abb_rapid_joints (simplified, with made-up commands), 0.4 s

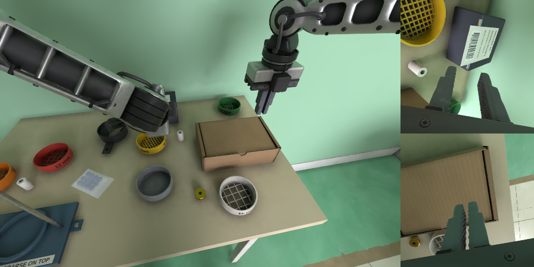R joints 115 31 -117 88 -67 78 39, 490 -155 152, 0 1 -100, 19 -98 -1, 6. L joints 119 23 -130 123 46 -72 34, 497 120 133, 78 12 -62, 60 13 79, 30. Torso joints 351. Base. Head 1 45. Camera 121 2 427, 70 1 -71, 2 -100 0
T_ROB_R: MoveAbsJ [115.2,31.1,-116.6,88.0,-67.5,78.4,38.8], v10, fine, tool0;
T_ROB_R: g_MoveTo 5.7;
T_ROB_L: MoveAbsJ [119.3,23.2,-130.4,122.6,45.6,-71.9,34.4], v10, fine, tool0;
T_ROB_L: g_MoveTo 29.7;
Set_torso [351.3];
Set_base [0.0,0.0,0.0];
Set_head [1.2,45.2];

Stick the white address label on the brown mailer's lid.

T_ROB_R: MoveAbsJ [115.5,31.1,-116.7,88.1,-67.4,78.8,38.9], v10, fine, tool0;
T_ROB_R: g_MoveTo 7.9;
T_ROB_L: MoveAbsJ [111.8,25.3,-130.1,120.0,35.0,-77.2,33.9], v80, fine, tool0;
Set_torso [350.1];
Set_base [-0.1,-0.1,0.0];
Set_head [1.3,45.1];
